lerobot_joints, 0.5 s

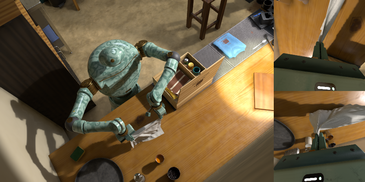R joints 130 48 -101 100 -108 97 -155, 569 -225 219, 26 12 -96, 2 99 13, 2. L joints 130 13 -103 86 -105 92 -47, 569 13 210, 27 -6 -96, -96 0 -27, 2. Torso joints 218. Base. Camera 1007 -249 1650, -43 16 -89, 60 79 -15
{"right_j1.pos": 130.0, "right_j2.pos": 48.1, "right_j3.pos": -101.1, "right_j4.pos": 100.1, "right_j5.pos": -108.3, "right_j6.pos": 96.7, "right_j7.pos": -155.5, "right_grip.pos": 2, "left_j1.pos": 130.2, "left_j2.pos": 13.3, "left_j3.pos": -102.8, "left_j4.pos": 86.1, "left_j5.pos": -104.9, "left_j6.pos": 92.4, "left_j7.pos": -47.2, "left_grip.pos": 2, "t1.pos": 217.6, "forward.pos": 0.0, "left.pos": 0.0, "turn_left.pos": 0.0}

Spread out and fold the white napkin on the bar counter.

{"right_j1.pos": 130.1, "right_j2.pos": 52.7, "right_j3.pos": -101.6, "right_j4.pos": 110.2, "right_j5.pos": -106.9, "right_j6.pos": 99.6, "right_j7.pos": -152.9, "right_grip.pos": 0, "left_j1.pos": 129.0, "left_j2.pos": 16.2, "left_j3.pos": -101.3, "left_j4.pos": 96.4, "left_j5.pos": -103.1, "left_j6.pos": 93.4, "left_j7.pos": -40.4, "left_grip.pos": 0, "t1.pos": 217.6, "forward.pos": -0.1, "left.pos": 0.0, "turn_left.pos": 0.0}
